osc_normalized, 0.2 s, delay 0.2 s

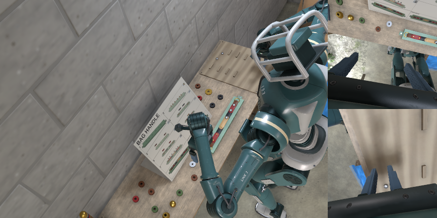R 289 -360 55, 1 1 -100, 100 0 1, 25. L 250 344 293, 0 0 -100, 0 -100 0, 110. Base. Camera -143 828 1493, 44 -39 -81, -83 -53 -19

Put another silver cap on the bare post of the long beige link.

[-0.011, -0.179, -0.028, 0.004, -0.002, -0.001, 0.55, 0.000, 0.000, 0.000, 0.000, 0.000, 0.000, -1.00, 0.000, 0.000, 0.000]
